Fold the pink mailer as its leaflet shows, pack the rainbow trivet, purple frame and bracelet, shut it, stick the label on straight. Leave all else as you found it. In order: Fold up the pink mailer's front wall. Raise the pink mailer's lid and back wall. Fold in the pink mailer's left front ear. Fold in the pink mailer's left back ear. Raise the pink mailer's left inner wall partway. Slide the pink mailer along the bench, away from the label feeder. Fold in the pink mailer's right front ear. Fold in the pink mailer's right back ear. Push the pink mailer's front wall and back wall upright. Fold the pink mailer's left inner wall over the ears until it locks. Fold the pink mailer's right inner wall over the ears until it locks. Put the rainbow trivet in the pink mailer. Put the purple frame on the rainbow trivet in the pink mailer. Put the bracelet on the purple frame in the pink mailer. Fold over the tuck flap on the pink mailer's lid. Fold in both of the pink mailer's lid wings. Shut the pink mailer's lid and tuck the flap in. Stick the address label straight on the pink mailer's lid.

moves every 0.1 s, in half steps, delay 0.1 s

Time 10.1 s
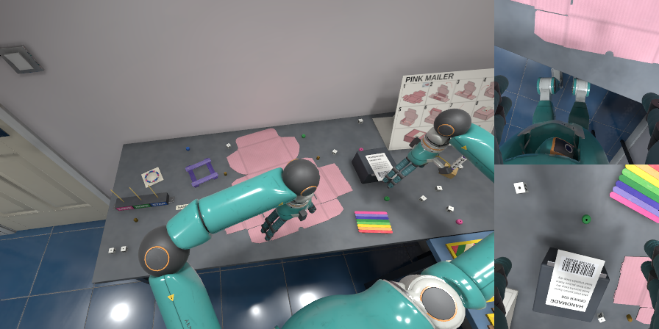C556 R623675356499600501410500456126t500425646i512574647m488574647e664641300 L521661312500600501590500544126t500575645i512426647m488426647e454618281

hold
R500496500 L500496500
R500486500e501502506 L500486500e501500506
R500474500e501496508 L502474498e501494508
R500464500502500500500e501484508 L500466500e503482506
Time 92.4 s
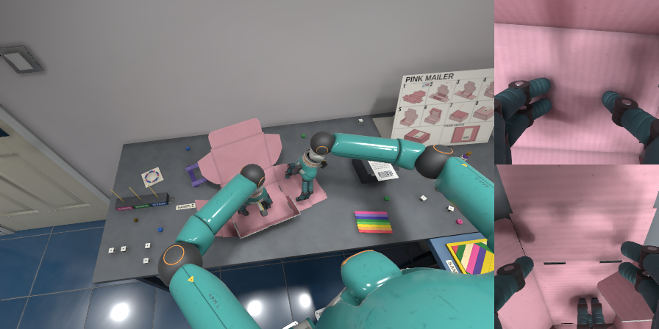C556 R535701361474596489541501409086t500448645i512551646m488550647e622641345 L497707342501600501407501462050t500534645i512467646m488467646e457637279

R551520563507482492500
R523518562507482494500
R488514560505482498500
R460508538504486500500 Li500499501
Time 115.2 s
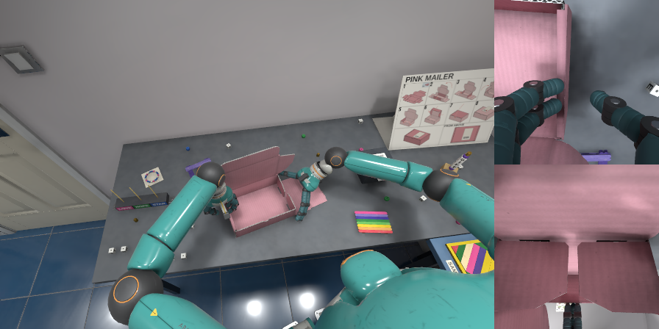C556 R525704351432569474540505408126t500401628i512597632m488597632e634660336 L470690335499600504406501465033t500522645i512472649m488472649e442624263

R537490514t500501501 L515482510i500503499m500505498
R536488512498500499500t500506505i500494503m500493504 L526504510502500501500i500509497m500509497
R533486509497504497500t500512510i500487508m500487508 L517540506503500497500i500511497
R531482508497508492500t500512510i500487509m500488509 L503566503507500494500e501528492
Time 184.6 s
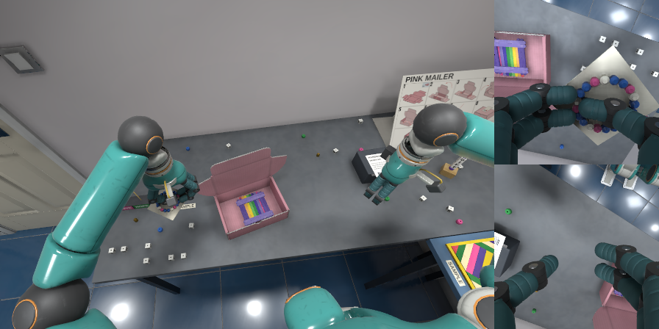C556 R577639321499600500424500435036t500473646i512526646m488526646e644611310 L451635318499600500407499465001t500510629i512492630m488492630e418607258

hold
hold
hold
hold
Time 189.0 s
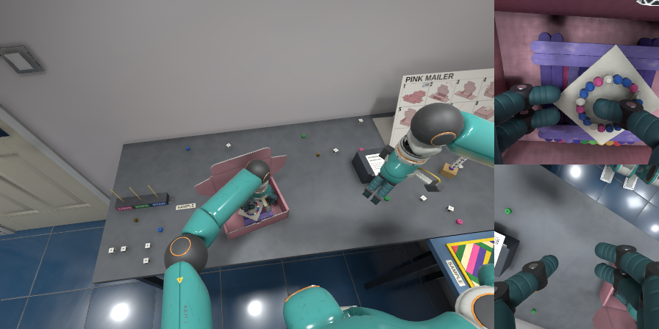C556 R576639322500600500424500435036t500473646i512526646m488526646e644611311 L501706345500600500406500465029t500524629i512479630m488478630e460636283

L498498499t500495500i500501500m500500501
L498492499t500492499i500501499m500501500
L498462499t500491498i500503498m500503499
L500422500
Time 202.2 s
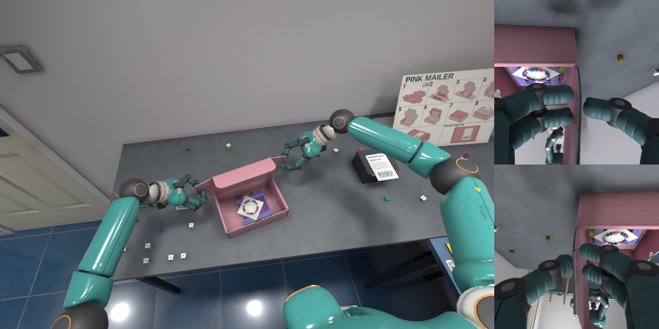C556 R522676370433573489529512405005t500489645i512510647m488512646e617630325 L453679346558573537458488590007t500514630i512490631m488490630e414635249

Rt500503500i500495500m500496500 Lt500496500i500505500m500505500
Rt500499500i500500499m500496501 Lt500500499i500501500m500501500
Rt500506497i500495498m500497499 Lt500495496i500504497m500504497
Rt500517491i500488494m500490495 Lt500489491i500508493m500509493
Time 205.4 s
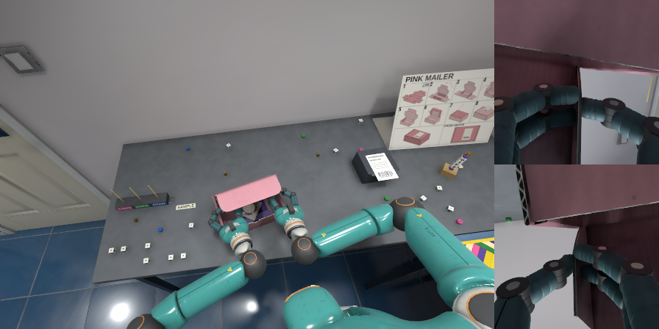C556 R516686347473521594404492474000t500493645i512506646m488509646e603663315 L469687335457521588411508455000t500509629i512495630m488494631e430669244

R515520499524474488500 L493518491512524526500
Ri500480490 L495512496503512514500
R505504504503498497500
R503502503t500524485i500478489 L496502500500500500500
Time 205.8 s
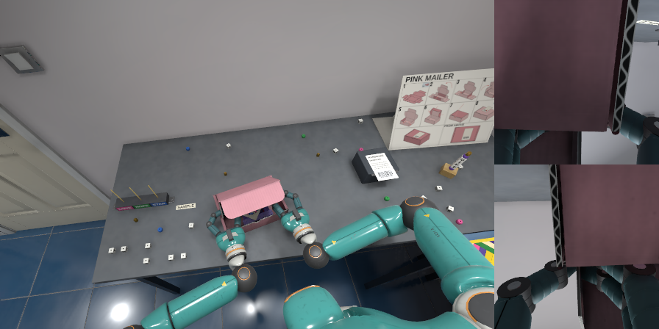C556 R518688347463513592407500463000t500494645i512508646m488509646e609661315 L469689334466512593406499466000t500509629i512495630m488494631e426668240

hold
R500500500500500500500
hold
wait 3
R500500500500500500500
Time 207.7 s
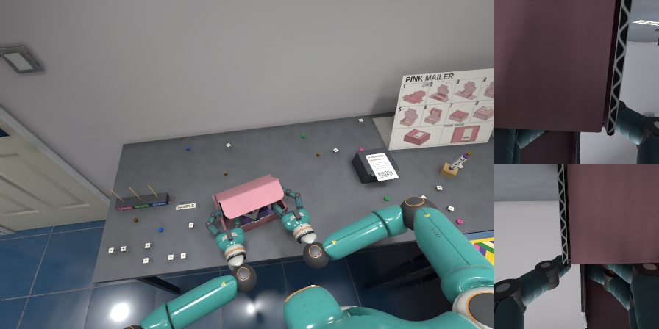C556 R518689347464513592407501463018t500483645i512517646m488518646e609661315 L468689334466512593406499466000t500509629i512495630m488494630e426668240

Ri500503501m500502501
hold
Ri500499500
R503498493m500498500
R511496470
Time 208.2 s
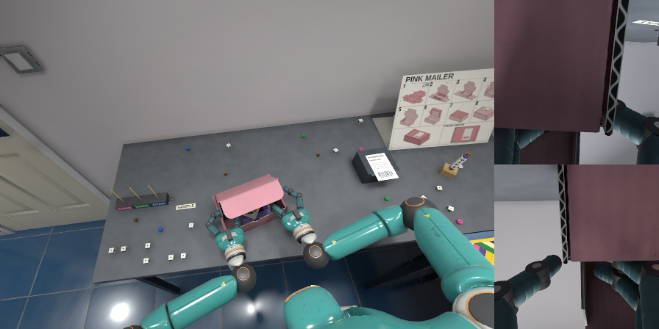C556 R518688347464513592407501463030t500476645i512523647m488524647e609661315 L468689334466512593406499466000t500509629i512495630m488494630e426668240

R519494450
R522494442
R534492451501504496500e512508492
R560490478502518484500e517506489
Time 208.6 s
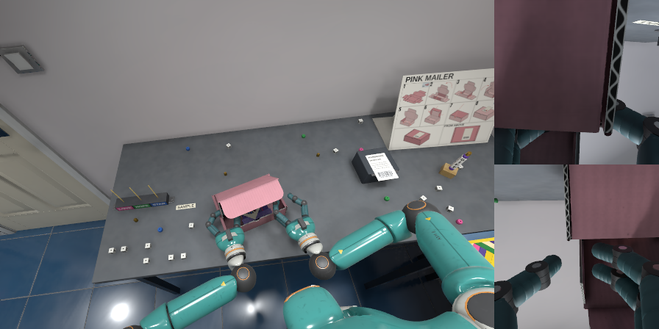C556 R523687336464513592407501463030t500476645i512523646m488523647e612664312 L468689334466512593406499466000t500509629i512495630m488494630e426668240

R577488512501526470500e531506486
R565488542490516460500e540476502
R542486563477502455500e539436528
R517478575468490456500e532406540
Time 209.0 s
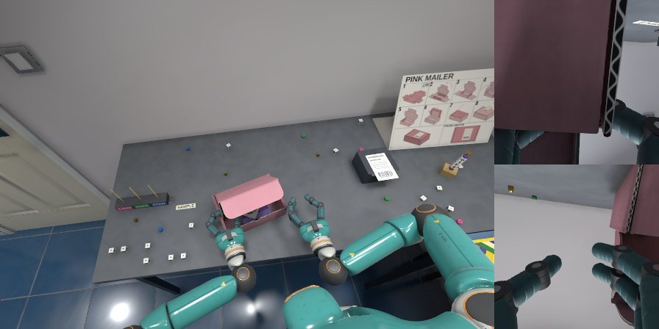C556 R537685341479524595406523474030t500476645i512523646m488523647e620658313 L468689334466512593406499466000t500509629i512495630m488494630e426668240

R503476572463482456500e526396540
R496472554463476458500e519396535
R495470536462472460500
R493464523461470462500
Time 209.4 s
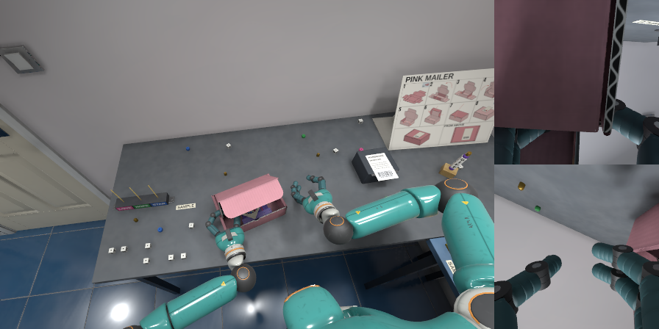C556 R538681353479550584420541456030t500476645i512523646m488523647e623641320 L468689334466512593406499465000t500509629i512495630m488494630e426667240

R492460516461468462500
R490460509463466462500
R489458502465466463500t500495500i500505500m500505500
R489456496463462467500
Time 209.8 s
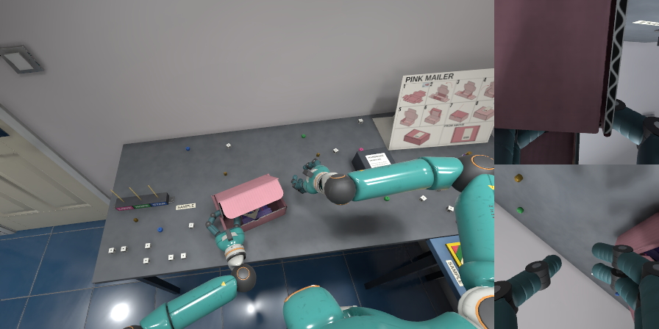C556 R536673357480576562448545428030t500476645i512523646m488523647e623622324 L468689334466512593406499465000t500509629i512495630m488494630e426668240

R487454489465458469500
R487454484466456472500t500498500
R482456480466454472500t500495500i500505500m500505500
R473462475463456473500t500493500i500506500m500506500
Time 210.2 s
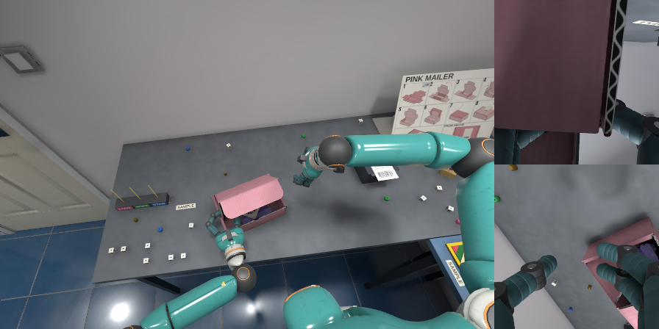C556 R533662354486594531488530405040t500471645i512528646m488528647e615609327 L468689334466512593406499465000t500509629i512495630m488494630e426668240

R462468471462456475500t500494500
R449476466461456479500
R438486461461460483500
R425494461468468488500i500501500m500501500
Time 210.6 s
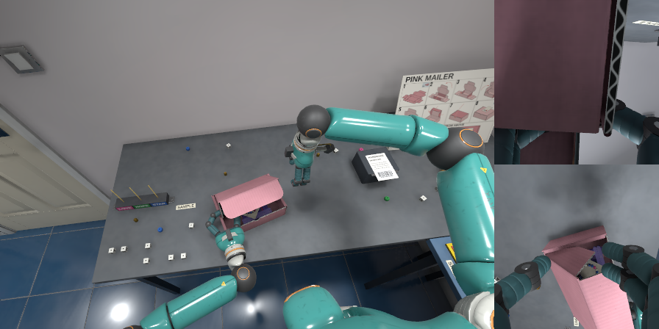C556 R524656346498600501523501403051t500465645i512533646m488533647e596607330 L468689334466512593406499465000t500509629i512495630m488494630e426668240

R414498463478478491500
R405502464489490496500 Lt500486491m500514489
R399506466
R396510469498500499500e398496476
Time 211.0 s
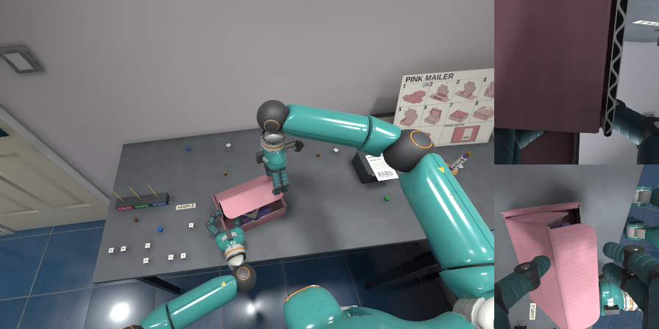C556 R508655338505599487536486408052t500465645i512534646m488534647e578608329 L468689334466512593406499465000t500509629i512495630m488494630e426668240

R396508469
R398508470
R412506473500500500500
R451506483
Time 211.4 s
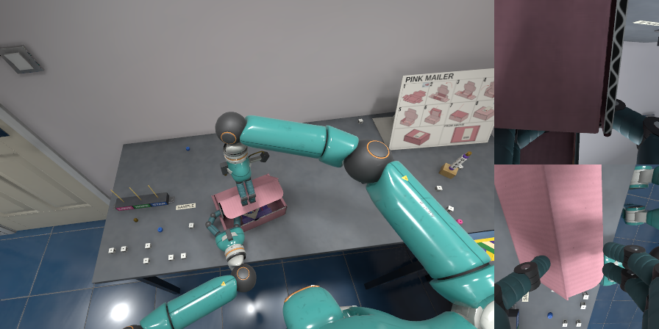C556 R483657330506599485536484408052t500465645i512534646m488534647e550608319 L468689334466512593406499465000t500509629i512495630m488494630e426668240

hold
hold
hold
hold
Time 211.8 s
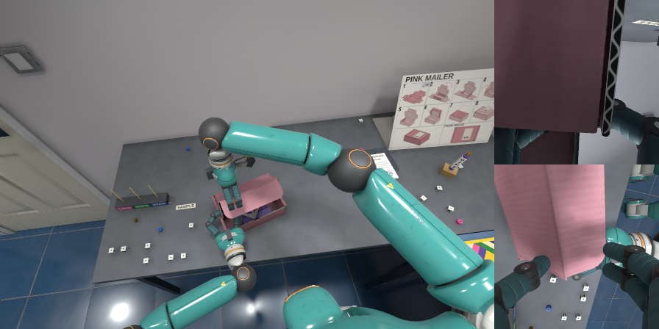C556 R479658329506599485536484408052t500465645i512534646m488534647e548608318 L468689334466512593406499465000t500509629i512495630m488494630e426668240

R496518499500498500500
R497536497502496501500
R497544497504494501500
R497540497506494502500
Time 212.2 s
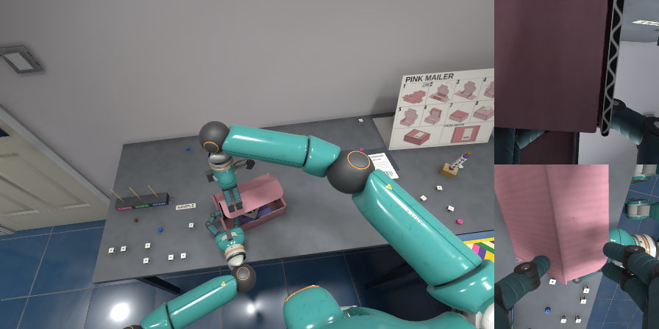C556 R479663328506599486538485409052t500465645i512534646m488534647e549611319 L468689334466512593406499465000t500509629i512495630m488494630e426668240

R497532497509496504500
R499520497516498508500e523500513
R501518496520500510500
R502518494519500507500 Lt500489493i500509495m500511491
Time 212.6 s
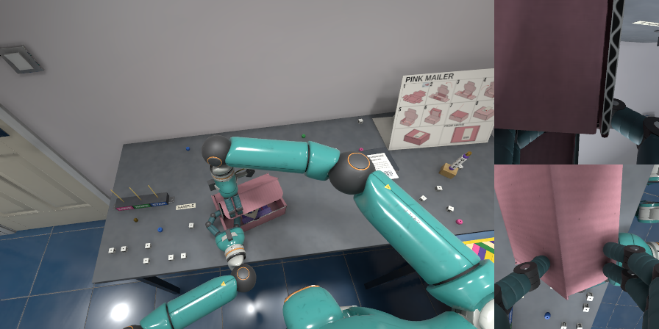C556 R478669328501600496541496409052t500465645i512534646m488534647e553612321 L468689334466512593406499465000t500509629i512495630m488494630e426668240

R501514496511500504500 Lt500496498i500503499m500504498
Rt500501500 Lt500501500i500499500m500499500
Lt500502500i500498500m500498500
Lt500504500i500497500m500497500
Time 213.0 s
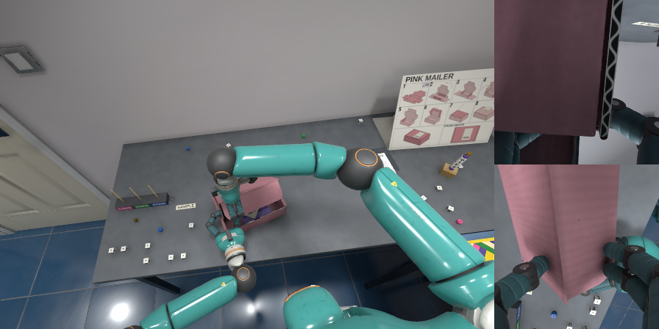C556 R478670328498600503540504409053t500464645i512534646m488534647e555613322 L468689334466512593406499465000t500511629i512494631m488493630e426668240

Rt500502500 Lt500504500i500496500m500496500
R500504500 Lt500510500i500489500m500489500
Lt500506500m500491500
Rt500502500
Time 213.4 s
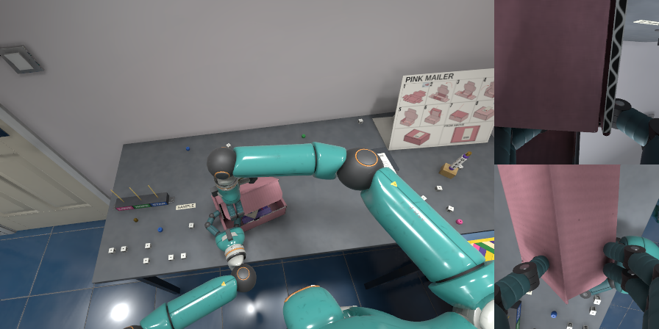C556 R478671328498600503540503409053t500464645i512534646m488535647e555613322 L468689334466512593406499465013t500517629i512487631m488487630e426668240

hold
hold
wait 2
Rm500499499
L502500494
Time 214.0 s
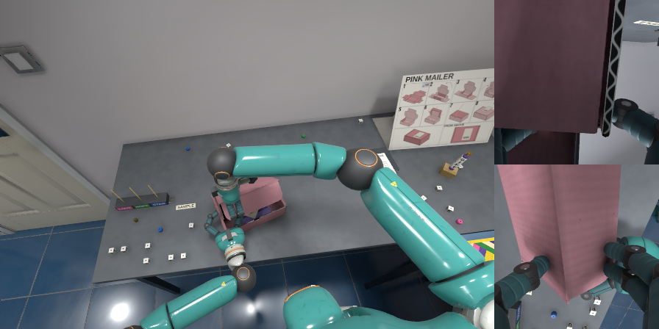C556 R478671328498600503540503409053t500465645i512534646m488535647e555613322 L468689334466512593406499465020t500519629i512482631m488483630e426668240

L510496474
Rm500499500 L516494453
Ri500499500 L519492443
Rm500500501 L511492442499496502500e497510480
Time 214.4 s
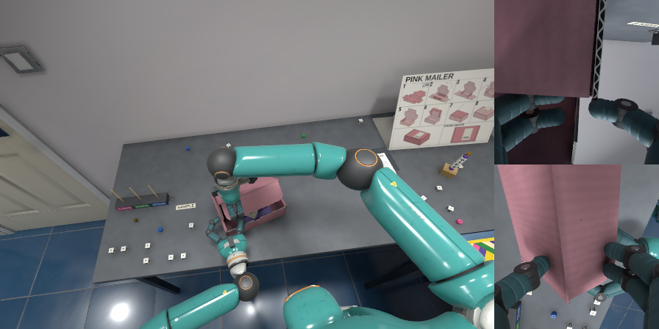C556 R478671328498600503540503409052t500465645i512534646m488534646e555613322 L471688326466512593406499466020t500519629i512482631m488483630e426670236

L476494444492482510500e497506486
L439494451482468519500e493500489
L424494475471474521500e481480495
L426492504461488517500e464456504
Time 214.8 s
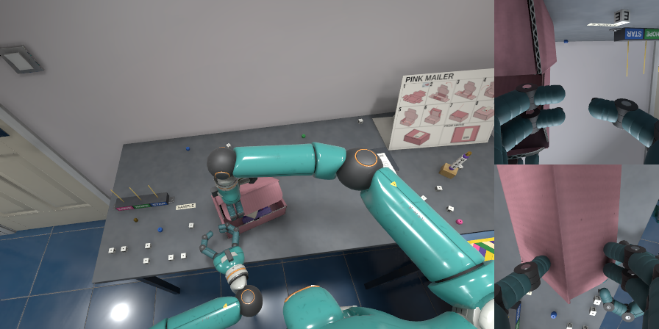C556 R478671328498600503540503409052t500465645i512534646m488535647e555613322 L463687316451517586413487453020t500519629i512482631m488482630e425670234

L433494530450504513500
L445496543443516508500
Rm500499500 L464494538447528504500
L480498524453536499500
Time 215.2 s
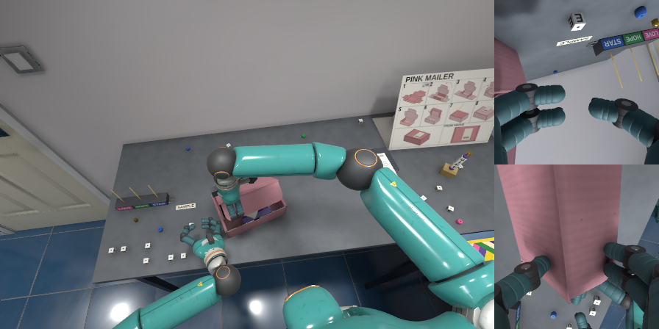C556 R478671328498600503540503409052t500465645i512534646m488535647e555613322 L450686322453542577413463467020t500519629i512482631m488482630e416657236

L488502515456542498500
L492504510456544498500
L497504507456546496500
L500504506456546496500
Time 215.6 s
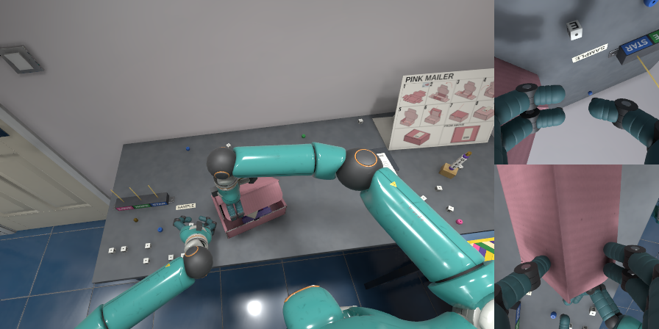C556 R478671328499600503540503409052t500465645i512534646m488535647e555613322 L448687325477567570409459509020t500519629i512482631m488482630e407640234

L502504507456546496500
Rm500498499 L503504508459546495500
L506504507466546489500
L511504506471544480500
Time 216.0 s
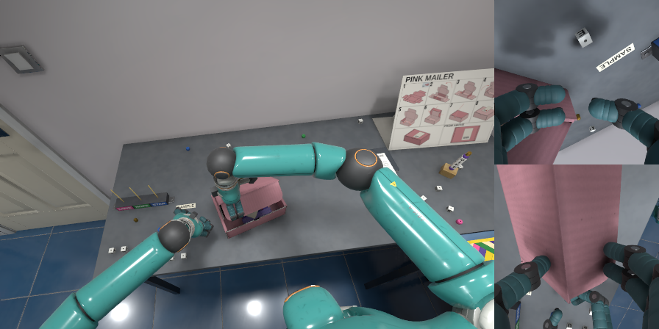C556 R479671328499600503541503409052t500465645i512534646m488534646e555613322 L449688327503587548420473554020t500519629i512482631m488482630e405625237

Rt500500501 L512506507483540466500
Rm500499500 L515506510492538454500
L514508509496536449500
L517506513498536448500
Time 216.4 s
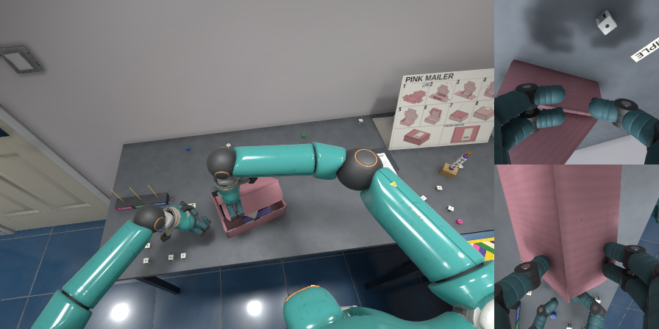C556 R478671328499600503541503409052t500465646i512534646m488534646e555613322 L452689328536586536433497574020t500519629i512482631m488482630e406626238

Rt500501500 L518506513498536448500
L518506513500532451500
Rt500501499m500499501 L512504507501520468500
hold
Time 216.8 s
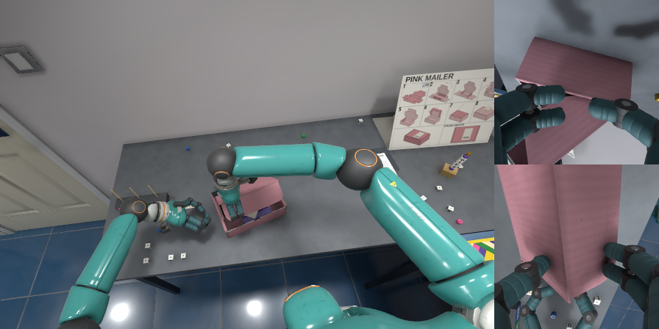C556 R478671328499600503540503409052t500465646i512534646m488534646e555613322 L457690331573566521457519588020t500519629i512482631m488482630e412641244

L500498500
hold
Rm500500501 Lm500499501
Rm500501500 Lt500511507i500489507m500489507
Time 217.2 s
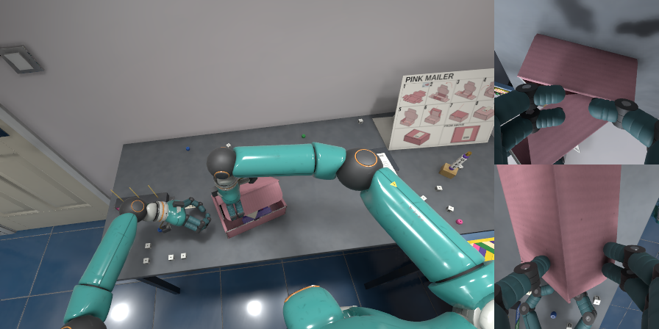C556 R478671328499600503541503409052t500465645i512534646m488533647e555613322 L457690331573565521457519588020t500519629i512482631m488482630e412641244

Lt500538513i500462514m500462514
Lt500565504i500433506m500433506
Lt500569491i500429493m500429493
Lt500549485i500451486
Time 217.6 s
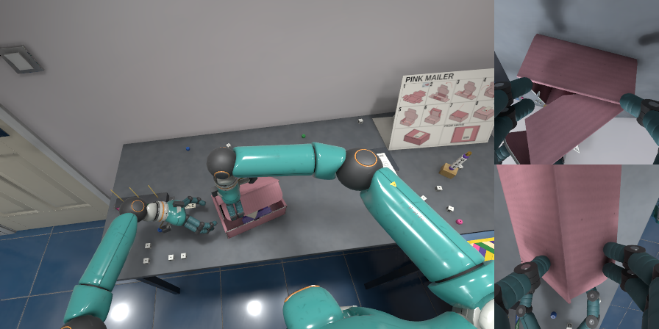C556 R478671328499600503540503409052t500465645i512534646m488534647e555613322 L457690331573565521457519588126t500576639i512424642m488424642e412641244

hold
Lt500510493i500490493m500490493
hold
Rm500500499 L504506501500502500500
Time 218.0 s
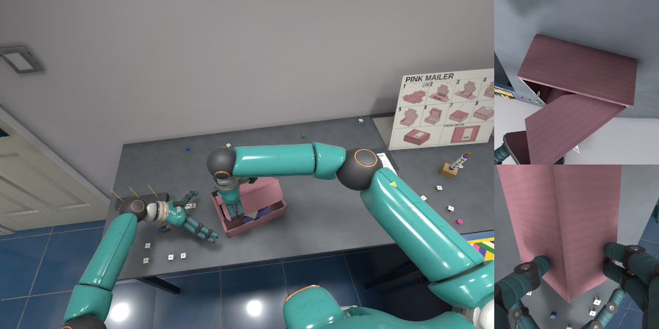C556 R478671328499600503540503409052t500465645i512534646m488534647e555613322 L457690331573565521457519588126t500601626i512399629m488399630e412641244

L517530506507508503500i500499499
L532556512515516506500
L543556516513514505500
L547542518509510504500
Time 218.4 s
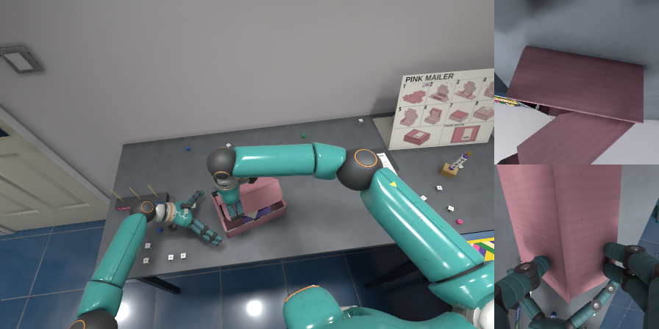C556 R478671328499600503540503409052t500465645i512534646m488534646e555613322 L463699333573566520465511593126t500602626i512398629m488398629e417646248

Rt500500499m500500501 L544526513e516510519
Rt500499500 L540516507
Rt500500501 L529506496
R499502502t500500501 L518502487
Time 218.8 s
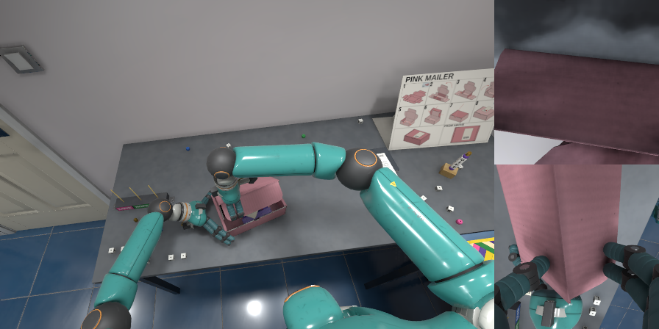C556 R479671328499600503540503409053t500464645i512534646m488535647e555613322 L471703335572566520466509594126t500602625i512398629m488398629e419648250

R496512509498500499500 L509500488
R491522518496502499500
R488526521496502499500
R490526522496502499500
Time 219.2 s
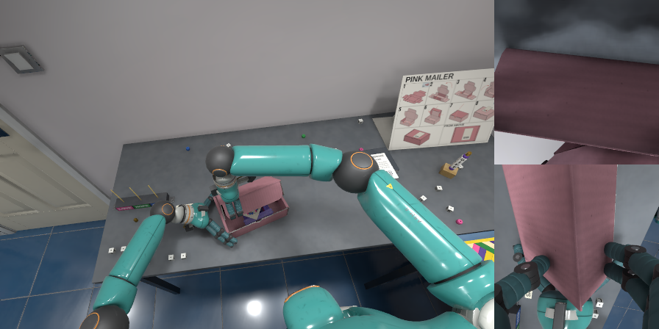C556 R477673330500600500540501408053t500465646i512535646m488535647e553614321 L472703333572566520466509594126t500602625i512398629m488398629e418648249

R493518512m500498499
R498508506500500500500
Rm500497499
hold
R502502501m500497500
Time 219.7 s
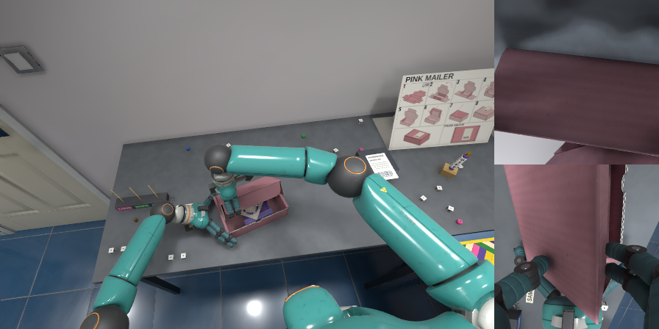C556 R476676332500600499540499408054t500465646i512535646m488535646e550617320 L472702333572566520466509594126t500602625i512398629m488398629e418648249

R510504497504502501500i500498500
R518508492509502504500t500501499m500497500
R520518486519502507500i500497500m500497500
R516528480528500511500m500497500
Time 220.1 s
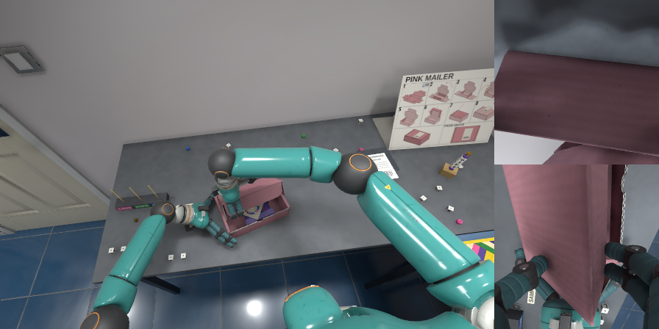C556 R479678331497600506539507408055t500463646i512534647m488534646e556617323 L472703333573566520467509594126t500602626i512398629m488398629e419649249

R510532480528500511500t500504499e529500513
R506530483522500509500t500507499i500496500m500496500
R508528486519500507500
R508526484515500506500
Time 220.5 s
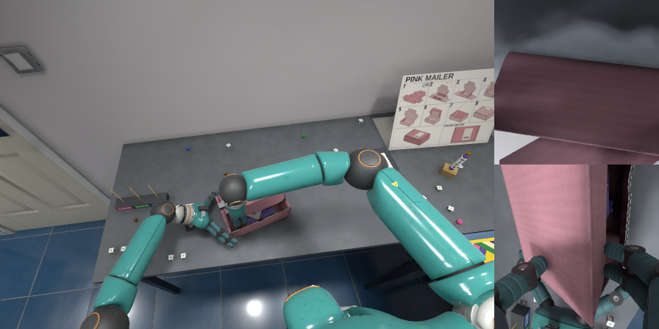C556 R480683328490596525537527411054t500463645i512534647m488534646e561617325 L472703333573566520467509594126t500602626i512398629m488398629e419649249

R506524485511500504500i500497499
R505520487t500505500m500498500
R505512487491500496500t500502500i500499500m500499500
R504504489478500491500t500499500i500501500m500501500
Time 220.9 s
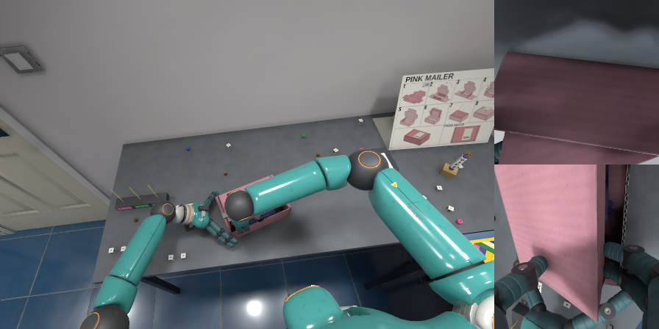C556 R481687326488595529537532413054t500462645i512533646m488534647e561618325 L472703333572566520467509594126t500602626i512398629m488398629e418649249

R504502489472500489500t500499500i500502501m500502500
R504504489470500489500i500501500
R504506491470500489500
R504508491472500489500m500499499
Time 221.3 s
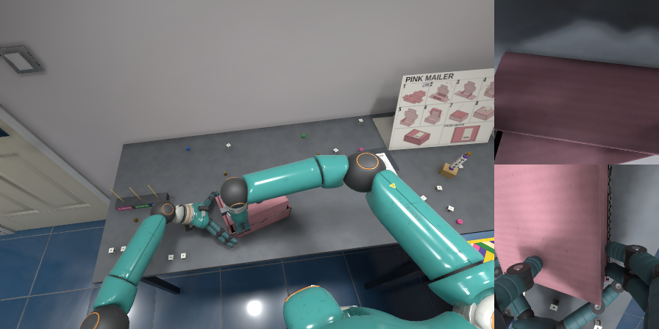C556 R482686323495599511538512408061t500458645i512536647m488536647e560620324 L472703333572566520467509594126t500602626i512398629m488398629e418648249

R504512491478500490500t500507500i500497499m500496499
R503516493482500491500t500509499i500495499m500495499
R502518494487500495500i500494499m500494499
R502518494491500496500m500495500
